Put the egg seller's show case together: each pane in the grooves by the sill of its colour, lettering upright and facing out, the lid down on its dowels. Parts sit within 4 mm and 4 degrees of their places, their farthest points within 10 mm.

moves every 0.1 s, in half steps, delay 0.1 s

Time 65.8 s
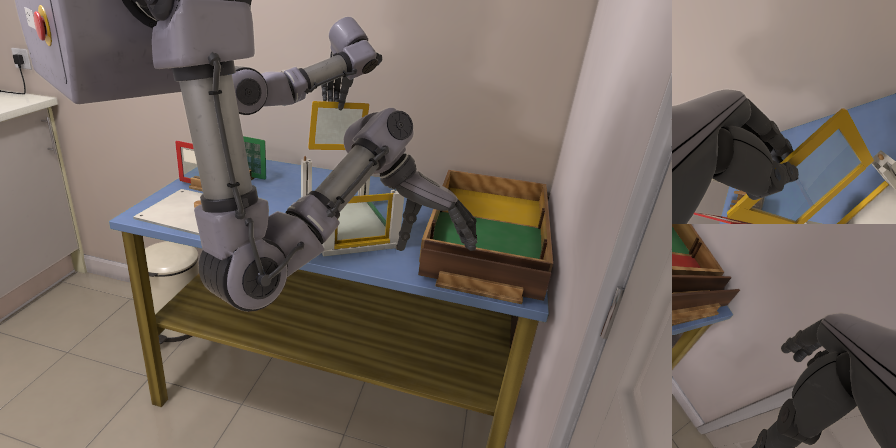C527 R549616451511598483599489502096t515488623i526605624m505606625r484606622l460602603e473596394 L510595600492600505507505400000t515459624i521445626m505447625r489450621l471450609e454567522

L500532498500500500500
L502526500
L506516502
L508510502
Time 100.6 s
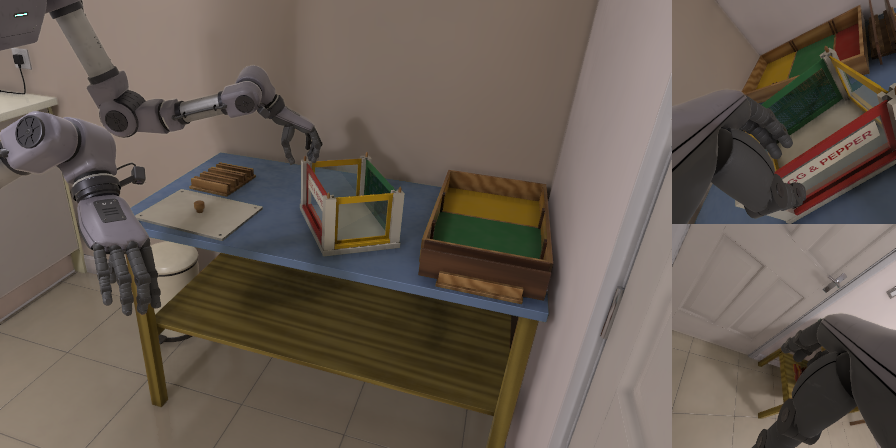C527 R428616410496598481571489430096t515488623i526605624m505606625r484606622l460602603e334596424 L479620567507600500405506468045t515482624i524420626m505424626r487423622l466423609e374594558

L399502525500464504500i500497500
L399502525500462504500i500501500
L399502525500462504500i500502500l500499500
L401502525498464504500i500503500
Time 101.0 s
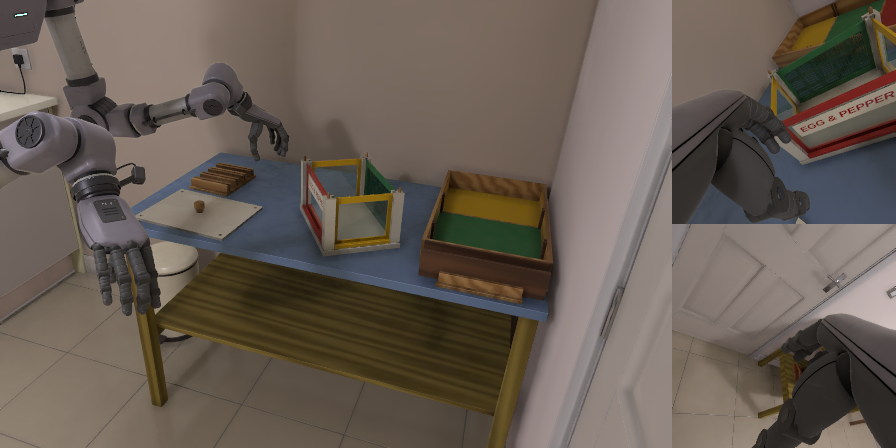C527 R428616410496598481571489430096t515488623i526605624m505606625r484606622l460602603e334596424 L457620572505600501418505443053t515487625i524417626m505419626r486419622l465419609e357597558

L399502525498464504500i500502500
L394502526500462504500
L397502525500464504500
L401504525498464504500
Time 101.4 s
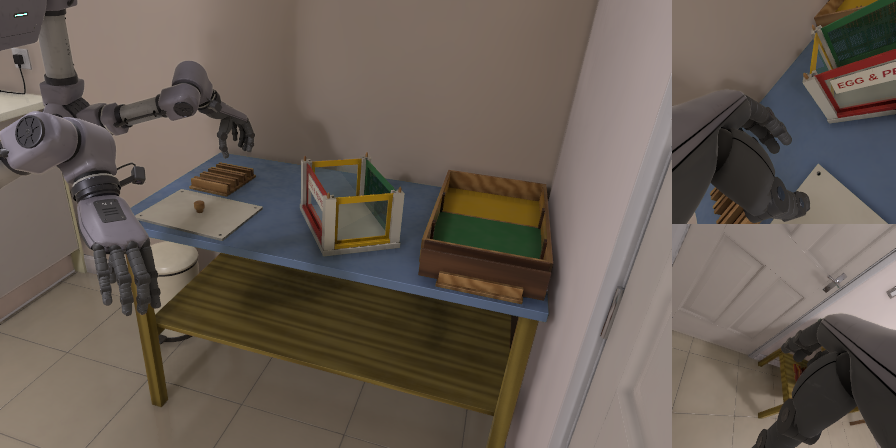C527 R428616410496598481571489430096t515488623i526605624m505606625r484606622l460602603e334596424 L435620578503600501436503423053t515487625i524419626m505419626r486419622l465419609e340596559

L407510523498464504500
L417520522498464504500
L427544516498470504500
L445566515500480502500
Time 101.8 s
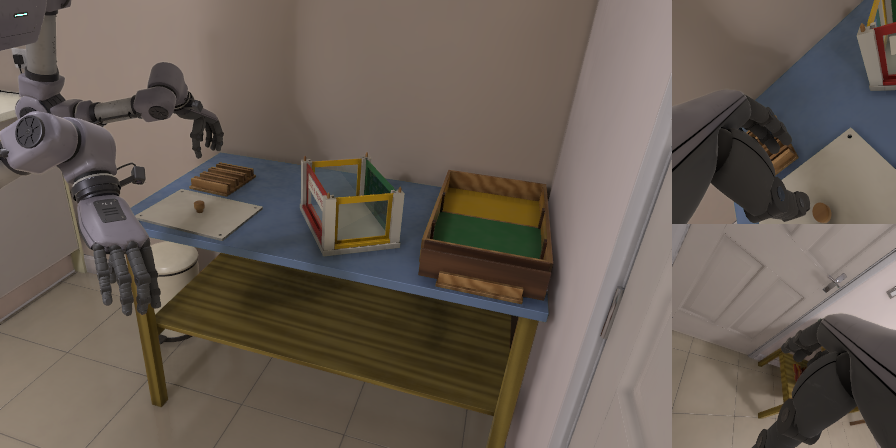C527 R428616410496598481571489430096t515488623i526605624m505606625r484606622l460602603e334596424 L417625582501600500458500409053t515487625i524419626m505419626r486419622l465419609e326593560

L464588508500490502500
L478600505
L490604501
L498600502
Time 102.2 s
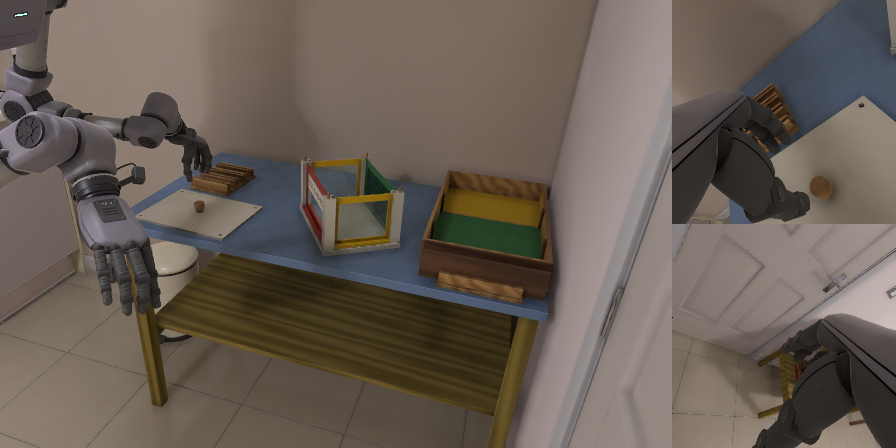C527 R428616410496598480571489430096t515488623i526605624m505606625r484606622l460602603e334596424 L411646583500600500462500408053t515487625i524419626m505419626r486419622l465419609e320591560

L502588500
L500570500t500498500i500502500m500502500r500502500l500501500
L498554500t500499500i500501500m500501500r500505500l501504500
L500536500t500490499i500505499m500503499
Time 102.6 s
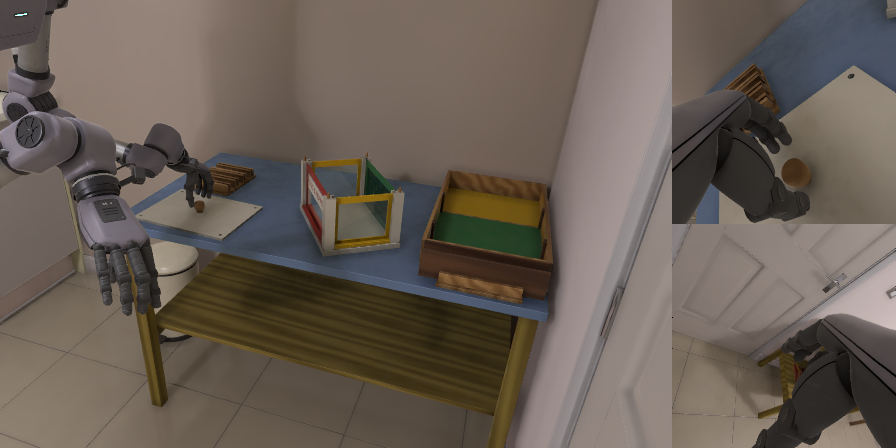C527 R428616410496598480571489430096t515488623i526605624m505606625r484606622l460602603e334596424 L411662583500600500462500408051t515486625i523420626m505420626r486421622l465420609e322592559

L502518500t500499500i500502500m500502500r500501500l500501500
Lt500499500i500501500m500501500r500501500l500501500
Lt501490499i500506500m500504500
Lt500499500i500501500m500501500
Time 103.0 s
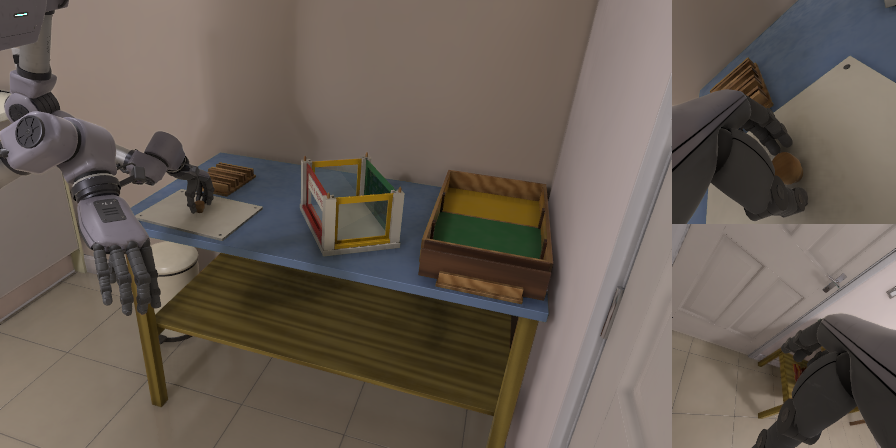C527 R428616410496598480571489430096t515488623i526605624m505606625r484606622l460602603e334596424 L411664583500600500462500408044t515482624i523423625m505422625r487423622l465422609e323592559

Lt500501500m500501500
hold
Lt500497500i500505500m500504500r500503500l501503500
Li500505500m500505500r500505500l501505500
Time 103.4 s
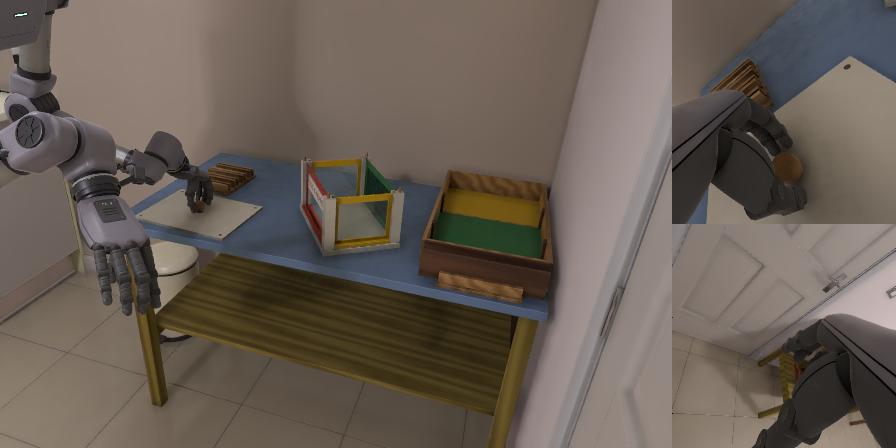C527 R428616410496598480571489430096t515488623i526605624m505606625r484606622l460602603e334596424 L411664583500600500462500408042t515482624i523425625m505424625r487424622l466423609e323592559

Li500505500m500505500
Lt500496500i500505500m500505500r500505500l501504500
Lt500496500i500505500m500505500r500505500l501505500
Li500505500m500505500r500505500l501505500
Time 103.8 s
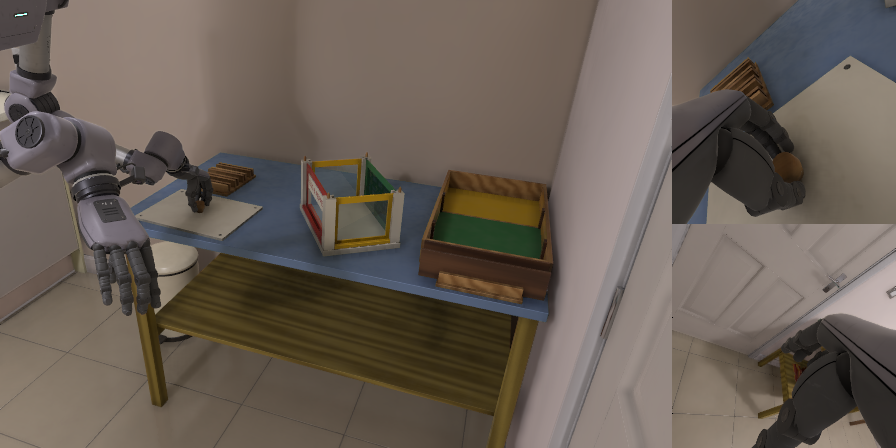C527 R428616410496598480571489430096t515488623i526605624m505606625r484606622l460602603e334596424 L411664583500600500462500408029t515476624i522432625m505431625r487430622l467429609e323592559

Lt500496500i500505500m500505500r500505500l501505500
Lt500496500i500505500m500505500r500505500l501505500
Lt500499500i500501500m500501500r500505500l501505500
Lt501485496i499507498m500504498r500505500l501505500
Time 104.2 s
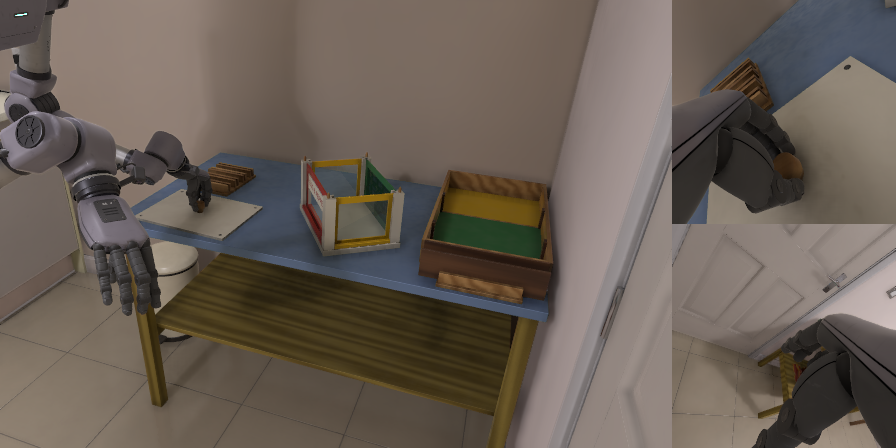C527 R428616410496598480571489430096t515488623i526605624m505606625r484606622l460602603e334596424 L411664584500600500462500408024t515474625i522435626m505434626r488437622l468435609e323592559

Lt503470489i499515495m500508497
Lt504461482i498520492m500511495
Lt504463483i498520492
Lt503469487i498519493m500512495r500502500l500502500
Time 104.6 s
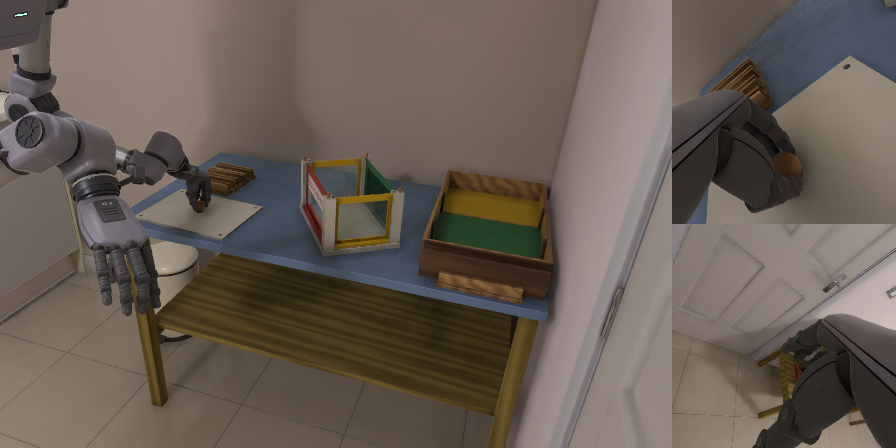C527 R428616410496598480571489430096t515488623i526605624m505606625r484606622l460602603e334596424 L411664583500600500462500408020t515470624i522435625m505434625r488440622l469439609e323592559

Lt504471488
L500498500t505467486i498521492m500514495
Lt505464483i498523491m500515494
Lt504470488i498519493m500513496
Lt504474490i499517494m500512496
hold
L500490500
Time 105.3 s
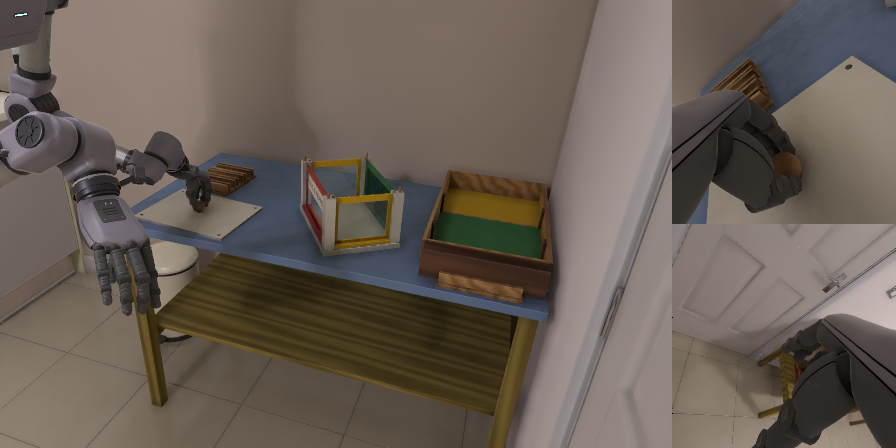C527 R428616410496598480571489430096t515488623i526605624m505606625r484606622l460602603e334596424 L411664583500600500462500408021t515471624i522435625m505434626r488442622l469440609e323592559

L500474500
L502450500
L502424500t504472489i499518494
L500404500t505468487i498520493m500513495
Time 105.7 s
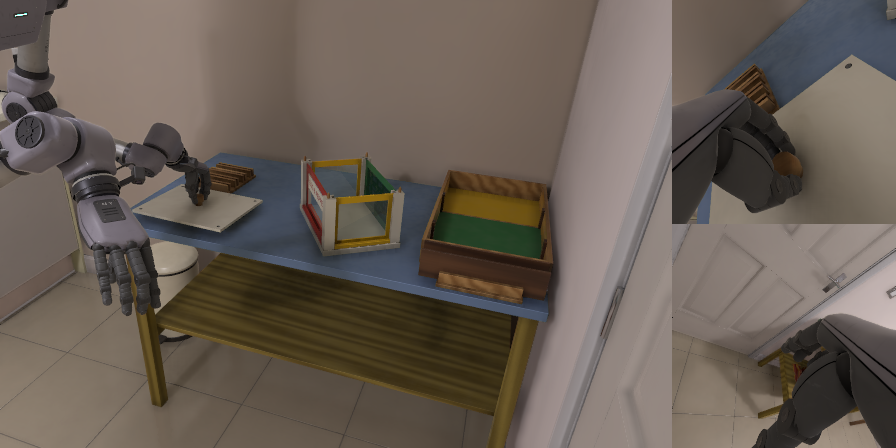C527 R428616410496598480571489430096t515488623i526605624m505606625r484606622l460602603e334596424 L411654583500600500462500408021t515470624i522435625m505434626r488442622l469440609e321591560

L500396502t505465484i498522491m500514494
L500392502t505464483i498523491m500515494
L502388500
L516396497500506500500t506464483
